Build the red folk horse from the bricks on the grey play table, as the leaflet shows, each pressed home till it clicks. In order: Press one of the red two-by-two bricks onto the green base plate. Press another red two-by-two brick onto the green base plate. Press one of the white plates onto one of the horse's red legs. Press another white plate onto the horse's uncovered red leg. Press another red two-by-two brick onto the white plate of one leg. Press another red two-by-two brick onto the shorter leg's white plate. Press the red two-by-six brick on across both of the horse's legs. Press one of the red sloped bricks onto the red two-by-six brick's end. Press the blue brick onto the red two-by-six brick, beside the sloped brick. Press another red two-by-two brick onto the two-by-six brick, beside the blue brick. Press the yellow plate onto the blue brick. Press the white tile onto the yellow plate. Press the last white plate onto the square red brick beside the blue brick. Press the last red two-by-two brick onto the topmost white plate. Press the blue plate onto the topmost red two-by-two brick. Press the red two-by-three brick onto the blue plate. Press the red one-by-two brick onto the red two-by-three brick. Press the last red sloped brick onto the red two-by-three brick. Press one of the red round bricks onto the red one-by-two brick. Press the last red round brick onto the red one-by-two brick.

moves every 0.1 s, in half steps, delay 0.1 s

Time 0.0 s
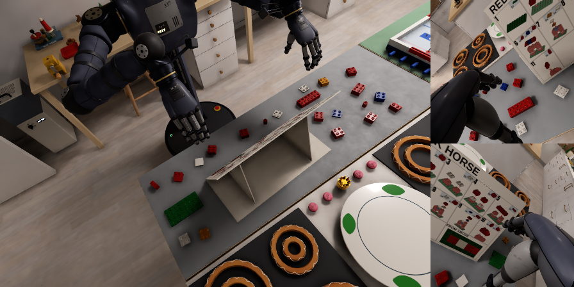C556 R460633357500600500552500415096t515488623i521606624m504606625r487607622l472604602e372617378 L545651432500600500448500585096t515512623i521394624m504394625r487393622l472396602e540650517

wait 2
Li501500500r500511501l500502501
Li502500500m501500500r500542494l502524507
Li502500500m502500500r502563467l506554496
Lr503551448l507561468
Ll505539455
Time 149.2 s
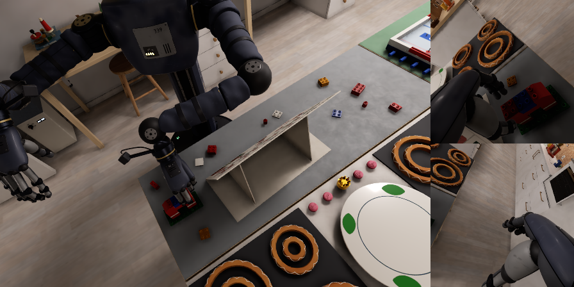C556 R371617317500600500530500404096t515488623i521606624m504606625r487607622l472604602e315611387 L441670322500600498453501588045t515484625i523423625m506423626r490459563l478460556e503617378

Lr500500502
Ll501500502
Lr500500502
hold
Lt500503500i500496501m500504498l500501501
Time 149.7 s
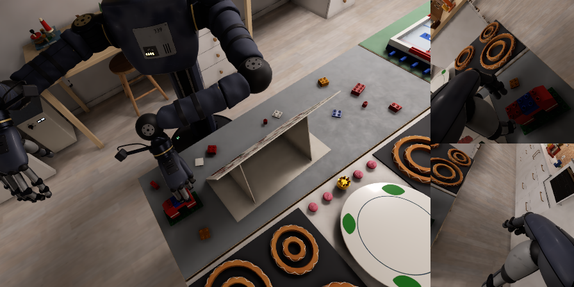C556 R371617317500600500530500404096t515488623i521606624m504606625r487607622l472604602e315611387 L441669322500600499453501588045t515484625i523423625m506423626r490459566l479460559e503616378

Lt500511501i498486502m499518487
Lt500521500i495478500m499531468
Lt500524498i493480498m500527460
Lt500518498i494485497m501514467
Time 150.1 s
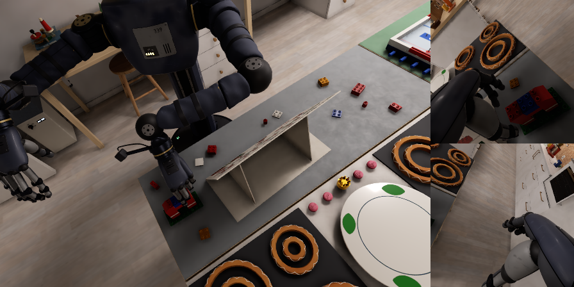C556 R371617317500600500530500404096t515488623i521606624m504606625r487607622l472604602e315611387 L441669322500600499453501588060t515502625i519402626m505453595r490459566l478461559e503616378

Lm501501482
Lm501501491
Lm500500495
hold
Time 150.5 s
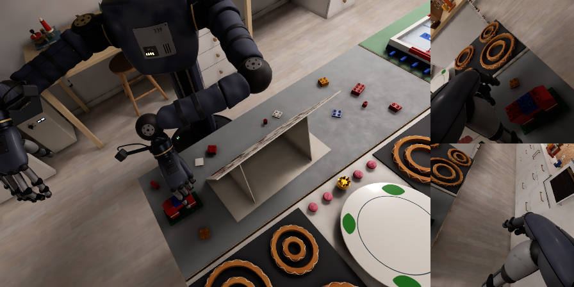C556 R371617317500600500530500404096t515488623i521606624m504606625r487607622l472604602e315611387 L441669322500600499453501588071t515512623i515395624m506456575r490459566l478461559e503616378

Lm500500499
hold
Lt500496501i500504501
L500490500t500486501i500515501
L502476500500502498500t500484500i499517498e500478498
L503468495t500487496i500514493
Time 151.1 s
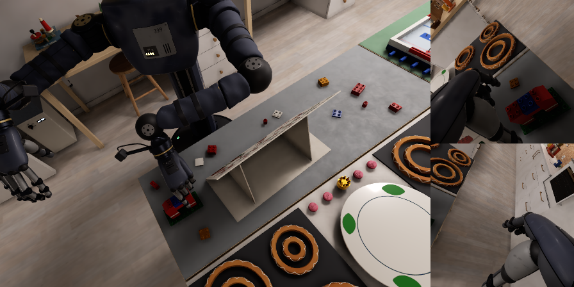C556 R371617317500600500530500404096t515488623i521606624m504606625r487607622l472604602e315611387 L441667322501600498454502589052t515500624i515409625m506456574r490459566l478461559e504614378

L506470487501504496500t500490491i501513483
L513482474503506495500t501489484i501511486
L517496465503506494500t501490486i500503492
L522516457505506493500t500496492i500503498
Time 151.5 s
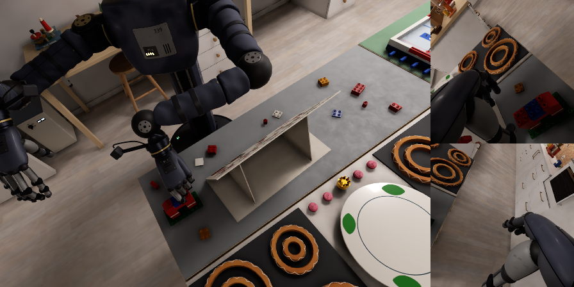C556 R371617317500600500530500404096t515488623i521606624m504606625r487607622l472604602e315612387 L444663317504600500457502590031t516485610i516423609m506456574r490459566l478461559e503611378

L525534448505508493500t500497497i500502499
L527548448503510492500t500498500m500500499r500500499
L527554450503510492500t500500499m500500499r500501500
L524558454503508492500t500500499m500501500
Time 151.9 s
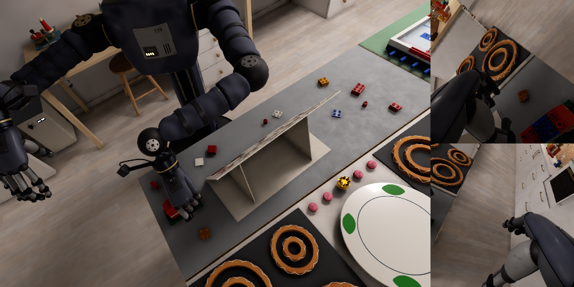C556 R371617317500600500530500404096t515488623i521606624m504606625r487607622l472604602e315612387 L449670307510599503462501593027t516483607i516425608m506456574r490459566l478461559e500615377

L521560459503508492500t500499499m500500501e473524496
L515562466503510492500e476524499
L511558474501508494500t500499500r500499500e475526497
L508556485501506494500e480526501
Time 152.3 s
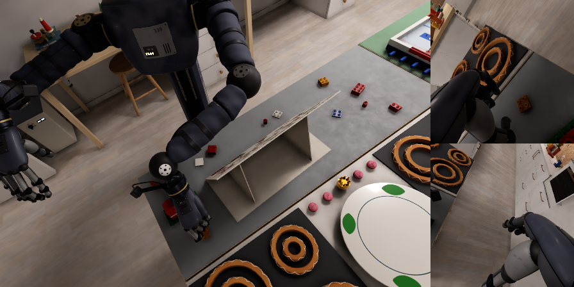C556 R371617317500600500530500404096t515488623i521606624m504606625r487607622l472604602e315612387 L453684299516599506469500595026t516482606i516425608m506456575r490460566l478461559e494621376

L505550491501506494500
L501540496
L500530498500502498500
L500516500
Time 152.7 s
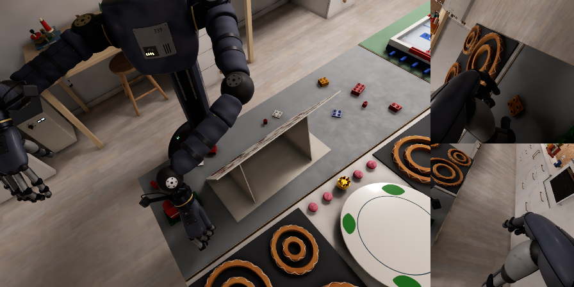C556 R371617317500600500530500404096t515488623i521606624m504606625r487607622l472604602e315611387 L454694297520598506472500596026t516482606i516425608m506456575r490459566l478461559e490626376

hold
L500500502
hold
L500500500
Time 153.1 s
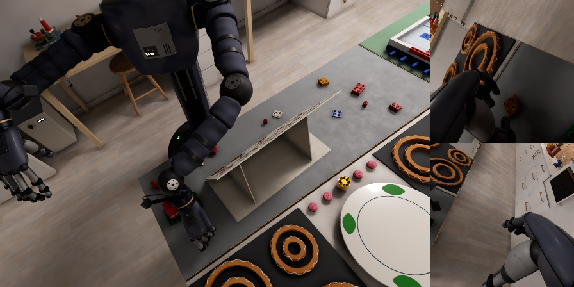C556 R371617317500600500530500404096t515488623i521606624m504606625r487607622l472604602e315611387 L454695297520598506472500596026t516482606i516425608m506456575r490459566l478461559e490626377

L500508498
L498518498
L498522500
L500522502
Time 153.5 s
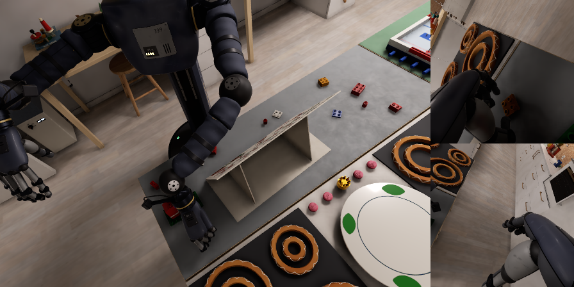C556 R371617317500600500530500404096t515488623i521606624m504606625r487607622l472604602e315611387 L454698297520598506472500596026t516482606i516425608m506456575r490459566l478461559e489628377

L502518500
L500514500
hold
L500502500
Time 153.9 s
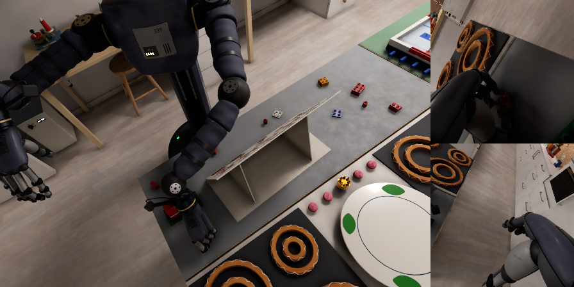C556 R371617317500600500530500404096t515488623i521606624m504606625r487607622l472604602e315611387 L454701297520598506472500596026t516482606i516425608m506456575r490459566l478461559e488630377

hold
hold
Lt501495500i501505500
hold
Li501505500
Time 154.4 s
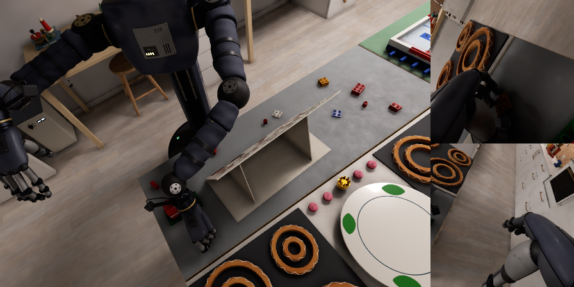C556 R371617317500600500530500404096t515488623i521606624m504606625r487607622l472604602e315611387 L454701297520598506472500596021t517478606i517428607m506456575r490459566l478461559e488630377

Li500505500
Lt500499500i500505500
Lt500498500i500505500
Lt500499500i500500501
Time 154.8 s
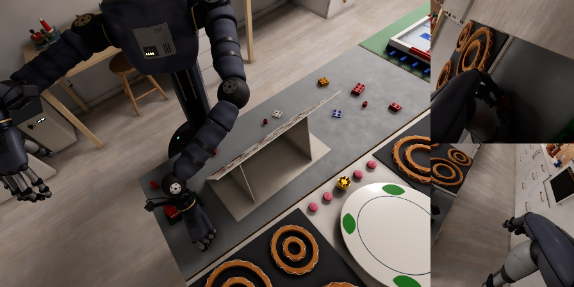C556 R371617317500600500530500404096t515488623i521606624m504606625r487607622l472604602e315611387 L454701297520598506472500596017t517476607i517433608m506456575r490459566l478461559e488630377

Lt500499499i500501499m500500499r500500499
Lt500497499i501503499m500500497r500500497l501499498
hold
Lt500497499i500505499m500500497r500500497l501499497
Li500505499m500500497r500500497
Lm500500497l500500498
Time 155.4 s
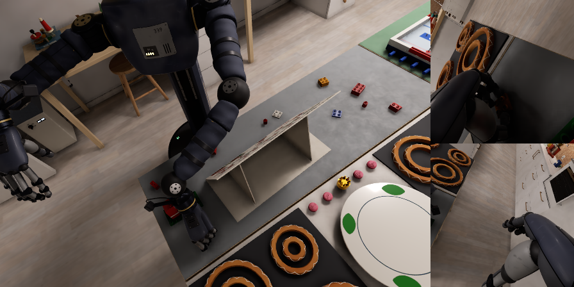C556 R371617317500600500530500404096t515488623i521606624m504606625r487607622l472604602e315611387 L454701297520598506472500596016t517475607i517433608m506456571r490459562l479460556e488630377

Li501505498m500500497r500500497l500500498
hold
Lm500500497r500500497l500500498
hold
hold
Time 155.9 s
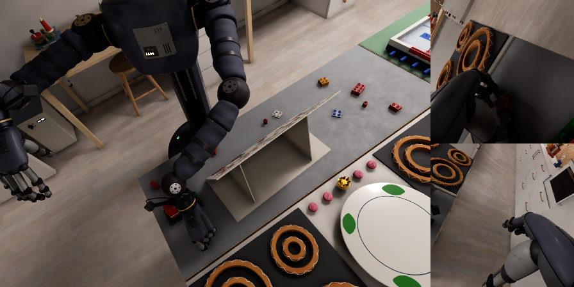C556 R371617317500600500530500404096t515488623i521606624m504606625r487607622l472604602e315611387 L454701297520598506472500596015t517475607i517433608m506456566r491460558l479460553e488630377

L500500500m500499498r499499499l500499499
L500498500
L500494500
L500486500
L500470500
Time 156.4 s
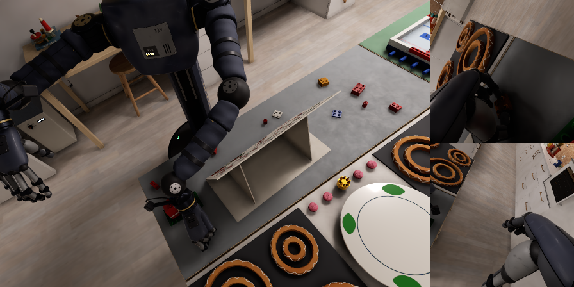C556 R371617317500600500530500404096t515488623i521606624m504606625r487607622l472604602e315611387 L454700297520598506472500596016t517475607i517433608m506455564r490459558l478459552e488629377

L500450500500496500500e509468495
L500424502500490500500
L493408507500486500500
L479406523500484500500
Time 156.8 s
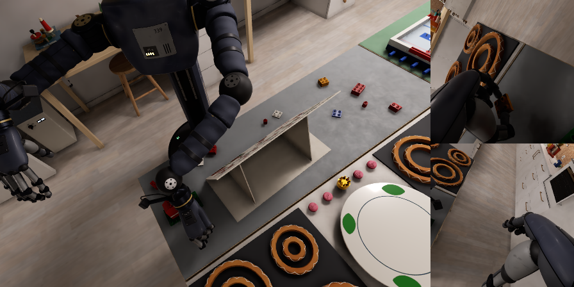C556 R371617317500600500530500404096t515488623i521606624m504606625r487607622l472604602e315611387 L454687297520598507467500595016t517475607i517433608m506455564r490459558l478459552e491621376

L463420541500484500500
L448450560502484500500e487470496
L437478569502484500500
L439498567502484498500
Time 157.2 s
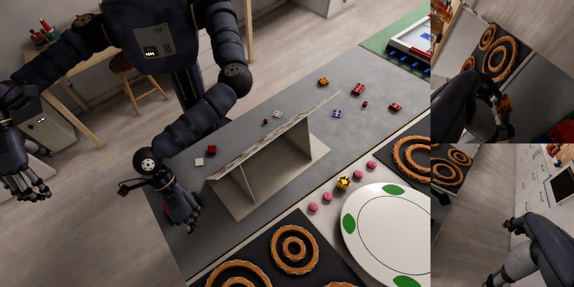C556 R371617317500600500530500404096t515488623i521606624m504606625r487607622l472604602e315612387 L445673307519598509456500590016t517475607i517433608m506455564r490459558l478459552e488615375

L447508558502486498500
L465512539500492500500
L483510523
L493508509502498500500
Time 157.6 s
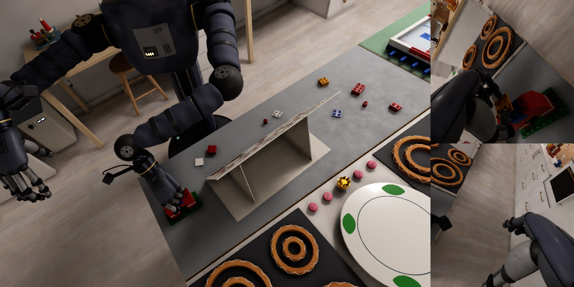C556 R371617317500600500530500404096t515488623i521606624m504606625r487607622l472604602e315612387 L435674318518598510449501586016t517475607i517433608m506455564r490459558l478459552e484617374

L498506502
L500504500
L500502500
L500502500
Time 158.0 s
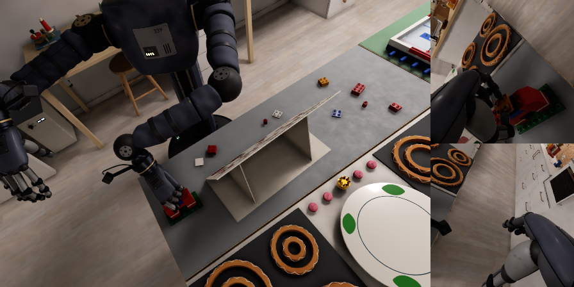C556 R371617317500600500530500404096t515488623i521606624m504606625r487607622l472604602e315612387 L435675318519598511448500586016t517475607i517433608m506455564r490459558l478459552e483617374

hold
hold
L502504500497500508500
L502508500496500515500
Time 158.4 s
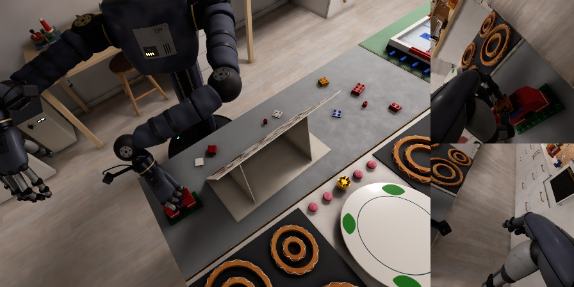C556 R371617317500600500530500404096t515488623i521606624m504606625r487607622l472604602e315612387 L435676318516598510448500586016t517475607i517433608m506455564r490459558l478459552e484618375

L502508500498498512500
L502504500497498506500
L500504500498500502500
L498504502
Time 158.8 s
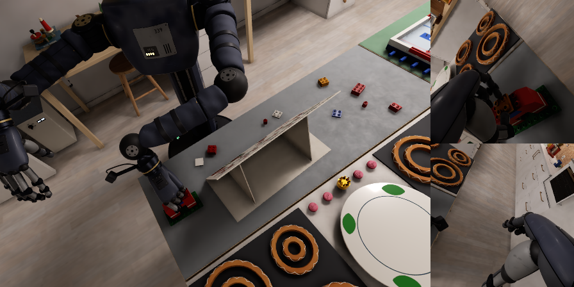C556 R371617317500600500530500404096t515488623i521606624m504606625r487607622l472604602e315612387 L435677318510599508448498585016t517475607i517433608m506455564r490459558l478459552e487619375

L500506502
L500508500t500498499r500499500
L500508500
hold
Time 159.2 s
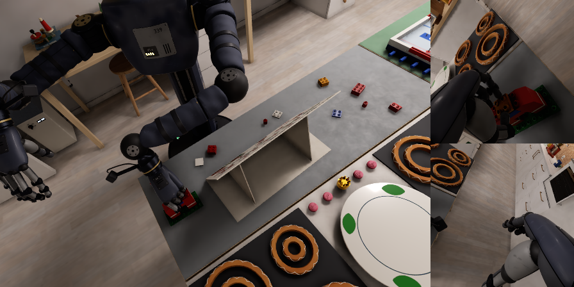C556 R371617317500600500530500404096t515488623i521606624m504606625r487607622l472604602e315612387 L435678318510599508448498585016t517475607i517433608m506455564r490458558l478459552e487620375

hold
L500504500t500499499i500503499
L502502500t501500500i500501500
Lt500502500i500499500
L500500500t500503500i500497500
L500498500t499505501i499495500
L500494502t499506500i499492500m500501502r500500502l500500502
